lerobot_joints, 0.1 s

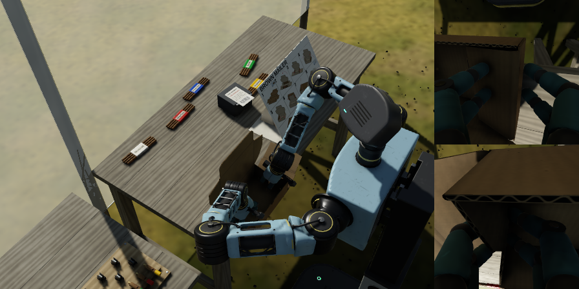R joints 88 24 -128 110 53 -66 15, 417 -110 25, 31 -14 -94, 6 99 -12, 0, tips 19 -7 131, 19 7 130, -19 6 131, -19 -9 131. L joints 91 44 -121 115 82 -50 -19, 386 106 70, 0 -24 -97, 1 97 -24, 41, tips 19 28 131, 19 -29 131, -19 -28 131, -19 28 131. Torso joints 730. Base. Camera -124 867 1495, 42 -52 -75, -81 -58 -6
{"right_j1.pos": 88.4, "right_j2.pos": 23.7, "right_j3.pos": -127.6, "right_j4.pos": 110.2, "right_j5.pos": 53.5, "right_j6.pos": -65.5, "right_j7.pos": 14.6, "right_grip.pos": 0, "right_thumb_x.pos": 18.7, "right_thumb_y.pos": -7.4, "right_thumb_z.pos": 131.1, "right_index_x.pos": 18.6, "right_index_y.pos": 7.4, "right_index_z.pos": 130.4, "right_middle_x.pos": -18.6, "right_middle_y.pos": 5.8, "right_middle_z.pos": 130.8, "right_ring_x.pos": -18.6, "right_ring_y.pos": -8.7, "right_ring_z.pos": 130.5, "left_j1.pos": 91.4, "left_j2.pos": 43.8, "left_j3.pos": -120.6, "left_j4.pos": 115.1, "left_j5.pos": 82.5, "left_j6.pos": -49.7, "left_j7.pos": -19.4, "left_grip.pos": 37, "left_thumb_x.pos": 18.8, "left_thumb_y.pos": 28.3, "left_thumb_z.pos": 130.9, "left_index_x.pos": 18.6, "left_index_y.pos": -29.0, "left_index_z.pos": 131.3, "left_middle_x.pos": -18.6, "left_middle_y.pos": -28.4, "left_middle_z.pos": 130.8, "left_ring_x.pos": -18.6, "left_ring_y.pos": 28.2, "left_ring_z.pos": 131.4, "t1.pos": 729.7, "forward.pos": 0.0, "left.pos": 0.0, "turn_left.pos": 0.0}

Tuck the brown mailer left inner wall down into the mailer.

{"right_j1.pos": 87.9, "right_j2.pos": 23.6, "right_j3.pos": -127.8, "right_j4.pos": 109.7, "right_j5.pos": 53.7, "right_j6.pos": -65.1, "right_j7.pos": 14.3, "right_grip.pos": 0, "right_thumb_x.pos": 18.7, "right_thumb_y.pos": -0.2, "right_thumb_z.pos": 127.9, "right_index_x.pos": 17.6, "right_index_y.pos": -1.5, "right_index_z.pos": 126.5, "right_middle_x.pos": -19.6, "right_middle_y.pos": -0.6, "right_middle_z.pos": 128.6, "right_ring_x.pos": -19.6, "right_ring_y.pos": 1.9, "right_ring_z.pos": 125.6, "left_j1.pos": 88.6, "left_j2.pos": 42.2, "left_j3.pos": -121.7, "left_j4.pos": 112.9, "left_j5.pos": 79.9, "left_j6.pos": -48.2, "left_j7.pos": -18.6, "left_grip.pos": 36, "left_thumb_x.pos": 18.8, "left_thumb_y.pos": 28.3, "left_thumb_z.pos": 130.9, "left_index_x.pos": 18.6, "left_index_y.pos": -28.4, "left_index_z.pos": 130.9, "left_middle_x.pos": -18.6, "left_middle_y.pos": -27.6, "left_middle_z.pos": 130.8, "left_ring_x.pos": -18.6, "left_ring_y.pos": 28.3, "left_ring_z.pos": 131.3, "t1.pos": 729.1, "forward.pos": 0.1, "left.pos": 0.0, "turn_left.pos": 0.0}
